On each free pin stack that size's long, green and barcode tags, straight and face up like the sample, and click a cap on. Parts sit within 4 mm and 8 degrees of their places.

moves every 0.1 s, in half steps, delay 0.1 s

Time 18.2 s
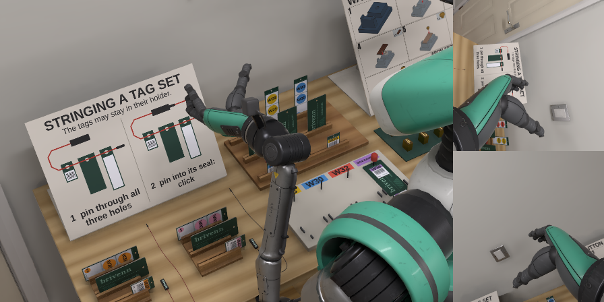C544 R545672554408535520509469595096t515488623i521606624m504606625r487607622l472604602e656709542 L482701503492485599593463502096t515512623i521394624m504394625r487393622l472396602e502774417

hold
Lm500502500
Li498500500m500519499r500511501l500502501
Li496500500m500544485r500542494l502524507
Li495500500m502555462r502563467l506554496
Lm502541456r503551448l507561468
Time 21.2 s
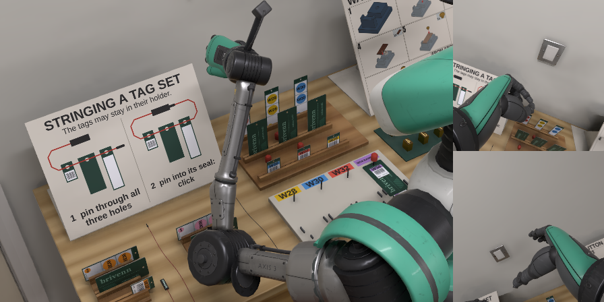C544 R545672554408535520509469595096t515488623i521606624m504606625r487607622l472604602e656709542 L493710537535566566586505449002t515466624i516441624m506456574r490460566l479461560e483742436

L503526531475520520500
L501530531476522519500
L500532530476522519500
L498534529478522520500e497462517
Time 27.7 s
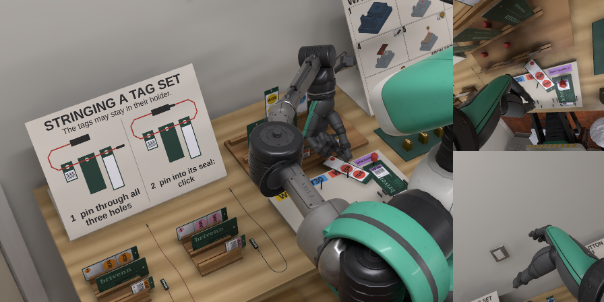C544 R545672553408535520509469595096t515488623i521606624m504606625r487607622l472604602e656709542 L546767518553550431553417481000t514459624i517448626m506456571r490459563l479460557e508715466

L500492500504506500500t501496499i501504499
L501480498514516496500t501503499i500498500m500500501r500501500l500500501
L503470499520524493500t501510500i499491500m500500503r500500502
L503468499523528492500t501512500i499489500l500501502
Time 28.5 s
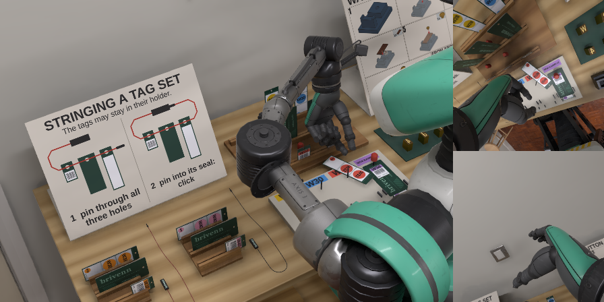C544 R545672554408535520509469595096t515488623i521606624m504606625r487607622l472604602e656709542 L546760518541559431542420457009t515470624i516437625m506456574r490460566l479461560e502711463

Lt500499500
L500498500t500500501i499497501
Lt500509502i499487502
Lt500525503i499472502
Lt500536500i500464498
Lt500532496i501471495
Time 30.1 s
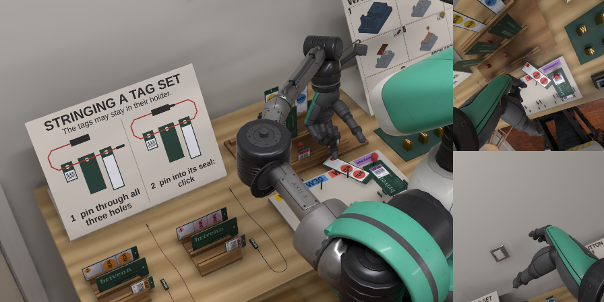C544 R545672554408535520509469595096t515488623i521606624m504606625r487607622l472604602e656709542 L546760518542559431542420457069t515511623i515399625m506456574r490460566l478461560e502711463

L502500501514516496500t501485500i500507500e487492490
L503500502520524493500t500486495i500510500
L503500504523528492500t500488488i500509497
L503500506524528493500t500488484i499510489
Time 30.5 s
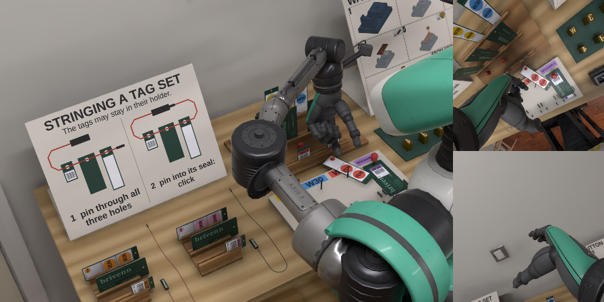C544 R545672553408535520509469595096t515488623i521606624m504606625r487607622l472604602e656709542 L546761519534566433532425442044t515492619i515410625m506456574r490460566l478461560e499710461

L503500506524528493500t501490487i501512482
L504502505524528493500t500494493i501510485
L504502505524528490500t500496498i500502502
L503502506524528490500t500499500i499498501
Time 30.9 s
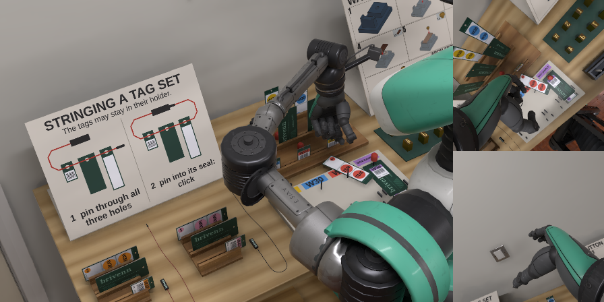C544 R545672554408535520509470595096t515488623i521606624m504606625r487607622l472604602e656709542 L547762521524576439514435425028t516482607i516422610m506456574r490460566l478461560e495711458

L502502505523528492500t500498499i500501498
L503502506524528493500t501490498i502512492m500500498r500499498l501500498
L503500506525526491500t502481495i504520491m500500497r500500497l501500497e478506481
L503502506524528490500t500503500i500499499m500501500r500500499l501500500
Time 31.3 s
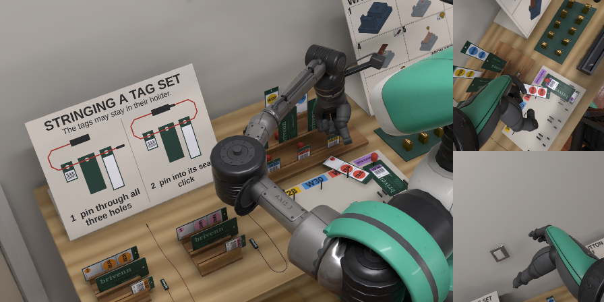C544 R545672554408535520509470595096t515488623i521606624m504606625r487607622l472604602e656709542 L547762523517584449494449414013t517473605i517433606m506456572r490460564l479461558e491713454

L503502504523528492500t499509502i499492502m500500502r500500502l500500502
L503504504523528492500l500500502
L502504505524528493500
L502504505524528490500
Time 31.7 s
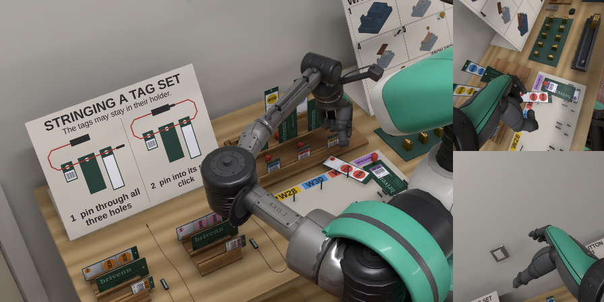C544 R545672554408535520509469595096t515488623i521606624m504606625r487607622l472604602e656709541 L547763524512591461473465410025t516481607i516425608m506456574r490460566l479461560e488717451

L503504506524528490500
L502508505523526492500
L502510505524526493500
L503514504523526492500
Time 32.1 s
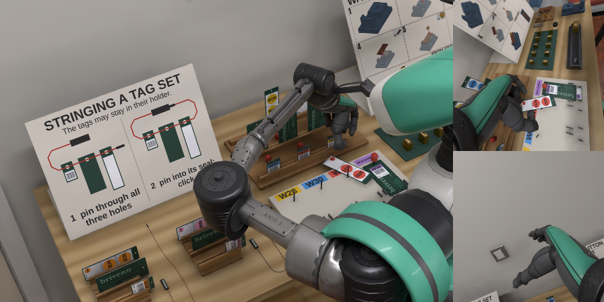C544 R545672554408535520509469595096t515488623i521606624m504606625r487607622l472604602e656709541 L548765526511596475454483413026t516481607i516425608m506456574r490460566l479461560e485722447

L503518504521526491500
L501528503520522493500e493528484
L503540502517520494500
L505552498511514497500
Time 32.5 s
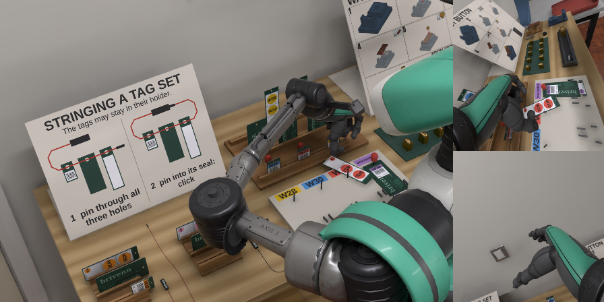C544 R545672553408535520509469595096t515488623i521606624m504606625r487607622l472604602e656709542 L548771527513598487439497421026t516481607i516425608m506456574r490460566l479461560e483729444

L504556497
L502542497
hold
hold
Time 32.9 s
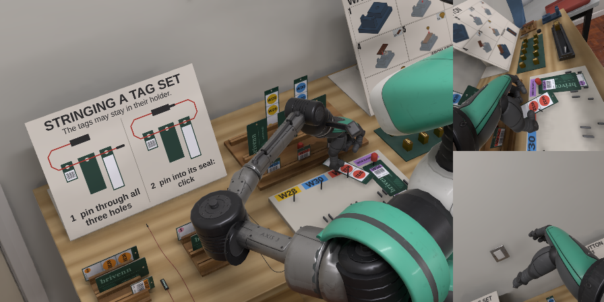C544 R545672554408535520509469595096t515488623i521606624m504606625r487607622l472604602e656709542 L549780527513598488437499422026t516481607i516425608m506456574r490460566l479461560e484733442

hold
hold
L498518499503500502500
L499534497505500503500
L499536497
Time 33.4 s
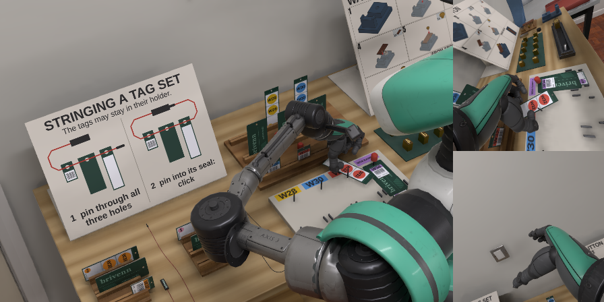C544 R545672554408535520509469595096t515488623i521606624m504606625r487607622l472604602e656709542 L549783527512599490437500422026t516481607i516425608m506456574r490460566l479461560e484735442

L500524500
L500516500
L501508498
L500504500
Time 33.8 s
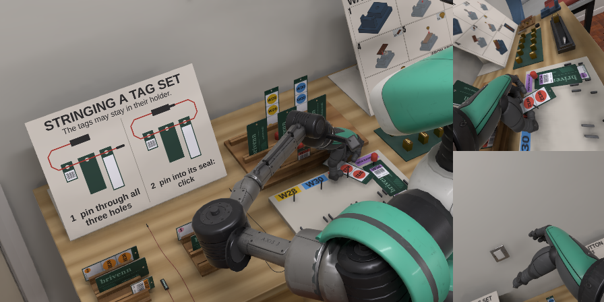C544 R545672554408535520509470595096t515488623i521606624m504606625r487607622l472604602e656709542 L548787527512599490437500422026t516481607i516425608m506456574r490460566l479461560e484737441

hold
hold
hold
hold
L500502500
L500504500
L501506498t500501500
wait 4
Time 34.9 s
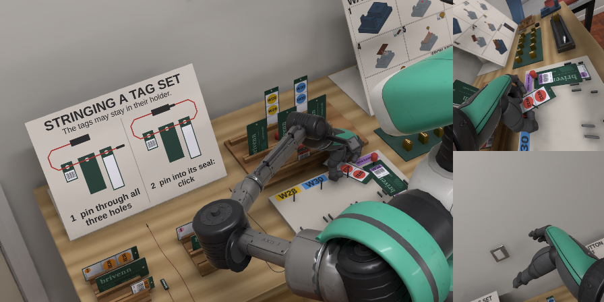C544 R545672553408535520509469595096t515488623i521606624m504606625r487607622l472604602e656709542 L548787527511599491437500422026t516481606i516425607m506456574r490460566l479461560e484737441

L498504499
Lt501501501i499499500
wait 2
Lt501496500i501505500
hold
Lt500496500
Lt500497500i500505500
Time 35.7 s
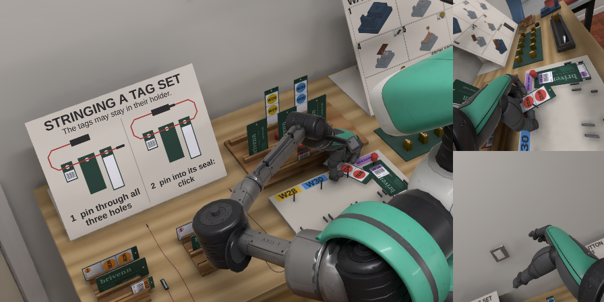C544 R545672553408535520509469595096t515488623i521606624m504606625r487607622l472604602e656709542 L548787527511599490437500422021t517479606i517429607m506456574r490460566l479461560e484737441

hold
Lt500500501
L501506498t499500500i500501499m500500499r500500499l500500499
L501506498t500498499i501503498m500500497r500500497l500500497
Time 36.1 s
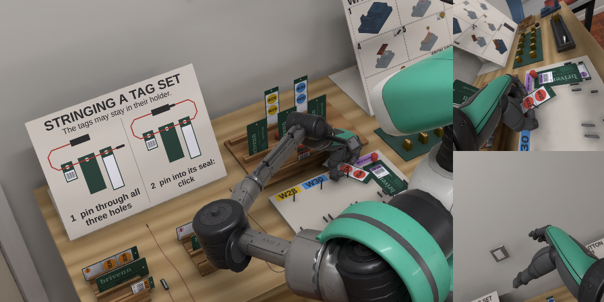C544 R545672553408535520509469595096t515488623i521606624m504606625r487607622l472604602e656709542 L548787527511599491437500422020t517478606i517431608m506456574r490460566l479461560e484737441

hold
L500504500t500497500i501505499m500500497r500500497l501500497
Lm500500497r500500497l501499498
Lm500500497l501499498
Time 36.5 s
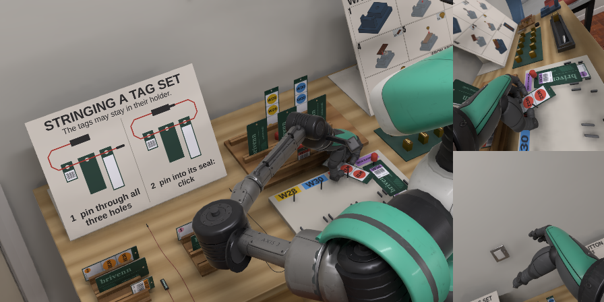C544 R545672553408535520509469595096t515488623i521606624m504606625r487607622l472604602e656709542 L548787527511599490437500422019t517478606i517431608m506456570r491460562l479461556e484737441

Lm500500497r500500497l500500498
L500502500
L500496500m500500497r499499498l500500498
L500488500502500501500
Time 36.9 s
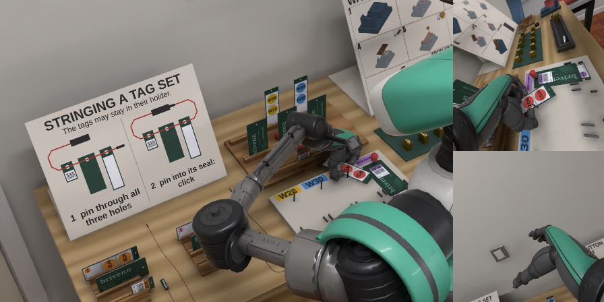C544 R545672553408535520509469595096t515488623i521606624m504606625r487607622l472604602e656709542 L548787527511599490437500422019t517477607i517431608m506456567r490460559l479460554e484737441

L502480501
L501476498m500499499r500499499l500499499
L501472498
L500470500
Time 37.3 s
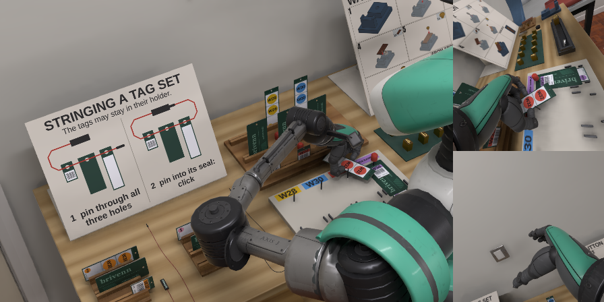C544 R545672553408535520509469595096t515488623i521606624m504606625r487607622l472604602e656709542 L549783527511599491437500422019t517477607i517431608m506455565r490458558l478459552e484735441

L500470500
L500478500
hold
hold
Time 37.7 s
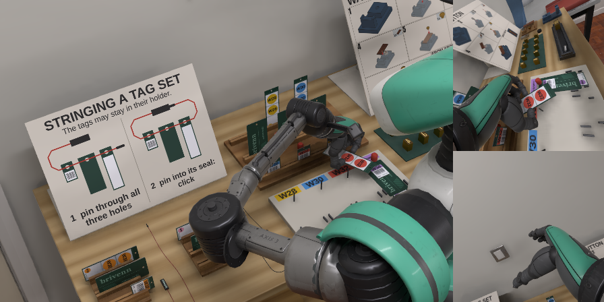C544 R545672554408535520509469595096t515488623i521606624m504606625r487607622l472604602e656709542 L548778527511599491437500422019t517477607i517431608m506455565r490458558l478459552e483733442

hold
L496496491498490499500
L491494483500480500500
L488492480500476500500
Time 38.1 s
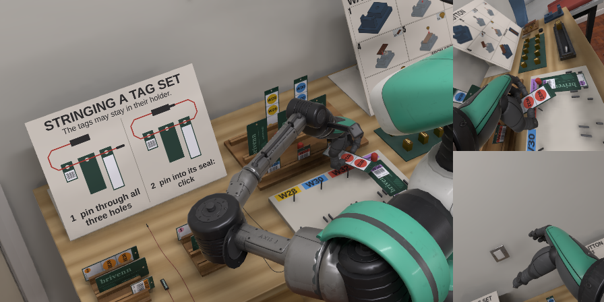C544 R545672554408535520509470595096t515488623i521606624m504606625r487607622l472604602e656709542 L548778525512599492443500418019t517477607i517431608m506455565r490458558l478459552e482733439

L488494480500474500500
L487494482499474502500
L489496482499474502500e484488480
L489496482500474500500
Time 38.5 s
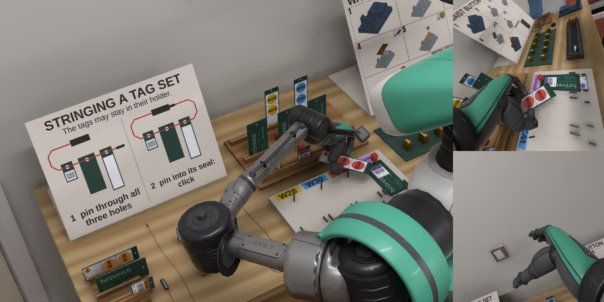C544 R545672554408535520509469595096t515488623i521606624m504606625r487607622l472604602e656709542 L545777521512599494459499409019t517477607i517431608m506455565r490458558l478459552e478731435

L490496481500474500500
L490498481499474502500
L492498482499474502500
L491498483500474500500
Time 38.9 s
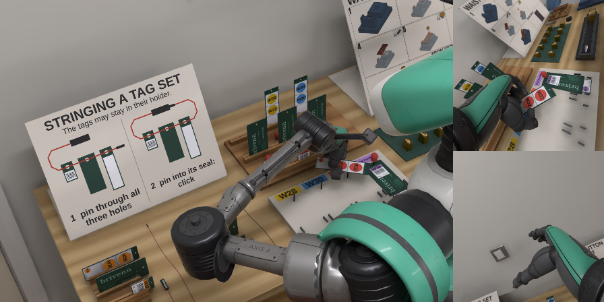C544 R545672553408535520509469595096t515488623i521606624m504606625r487607622l472604602e656709542 L543776518513599496478499403019t517477607i517431608m506455565r490458558l478459552e476731431

L491498483500476500500
L491500483499476502500
L491500483499474502500
L493500484500474500500
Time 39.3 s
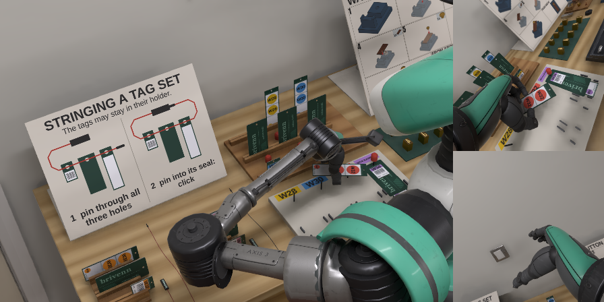C544 R545672553408535520509469595096t515488623i521606624m504606625r487607622l472604602e656709542 L541776514513599499496499400019t517477607i517431608m506455565r490458558l478459552e475732428

L492500486500474500500e497500494
L490500485499474502500e497498496
L491500483499474502500e499500497
L491500483500474500500
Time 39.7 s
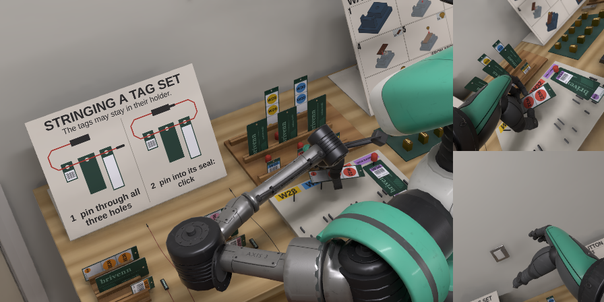C544 R545672554408535520509469595096t515488623i521606624m504606625r487607622l472604602e656709542 L539776511513599501515499401019t517477607i517431608m506455565r490458558l478459552e475732427

L491500483500474500500
L491500483499474502500
L493498484499474502500
L493498484499474502500
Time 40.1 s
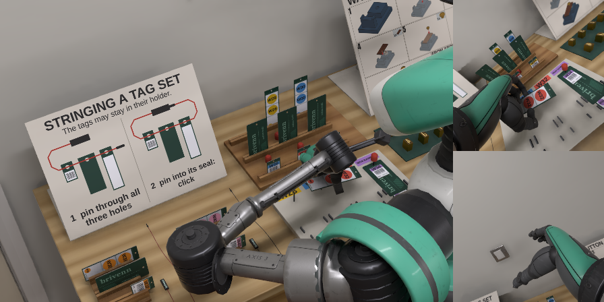C544 R545672553408535520509469595096t515488623i521606624m504606625r487607622l472604602e656709542 L537776508512599504534500406019t517477607i517431608m506455565r490458558l478459552e475734426

L493500484499474502500
L491500483500474500500t500497498i500504499r500499499
L491500483500474500500
L491500483499474502500e502500508
